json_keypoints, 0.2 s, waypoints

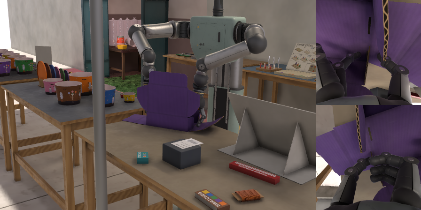R 564 -123 50, 4 5 -100, 2 100 6, 0, tips 0 2 144, 23 11 108, 0 12 108, -23 10 109. L 526 136 33, 24 -4 -97, -17 98 -8, 38, tips 0 31 145, 23 -103 129, 0 -25 146, -23 -98 133. Base. Camera 2153 1114 625, -78 -58 -25, -60 80 1
{"right": {"points": [559.7, -129.1, 169.9, 564.2, -132.5, 49.6, 564.5, -112.6, 50.7], "thumb": [0.0, 2.0, 144.1], "index": [23.0, 11.3, 108.1], "middle": [0.0, 11.5, 107.9], "ring": [-23.0, 10.3, 108.9]}, "left": {"points": [497.1, 139.8, 149.7, 520.5, 164.2, 31.0, 530.6, 106.9, 35.5], "thumb": [0.0, 30.9, 144.7], "index": [23.0, -103.0, 128.8], "middle": [0.0, -25.2, 146.3], "ring": [-23.0, -97.9, 133.3]}, "base": [0.0, 0.0, 0.000]}

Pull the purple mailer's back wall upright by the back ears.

{"right": {"points": [561.6, -129.0, 156.8, 562.6, -135.5, 36.6, 563.0, -115.0, 37.2], "thumb": [0.0, 3.0, 144.1], "index": [23.0, 12.0, 109.0], "middle": [0.0, 11.7, 108.4], "ring": [-23.0, 16.3, 118.9]}, "left": {"points": [499.7, 139.4, 152.1, 522.1, 165.2, 33.1, 532.8, 105.5, 37.7], "thumb": [0.0, 32.8, 145.1], "index": [23.0, -101.8, 129.5], "middle": [0.0, -25.4, 146.2], "ring": [-23.0, -99.9, 131.3]}, "base": [0.1, -0.4, 0.000]}
